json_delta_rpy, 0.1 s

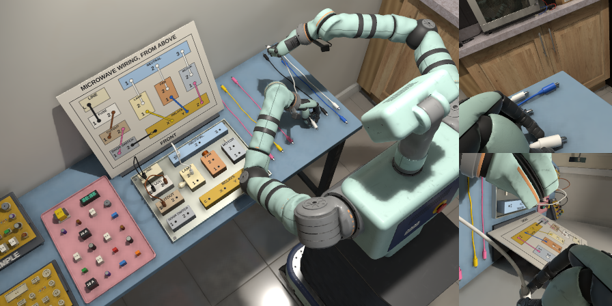R 616 -48 219, 76 10 -64, -14 99 0, 2, tips 13 28 104, 14 48 105, 6 37 55. L 410 -74 16, -42 -2 -91, -4 100 0, 6, tips 13 -26 104, 13 -52 105, 6 -36 59. Base. Camera -122 555 1289, 42 -23 -88, -57 -82 -6

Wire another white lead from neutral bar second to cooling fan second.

{"right": {"grip": 0.00}, "left": {"grip": 0.08}}
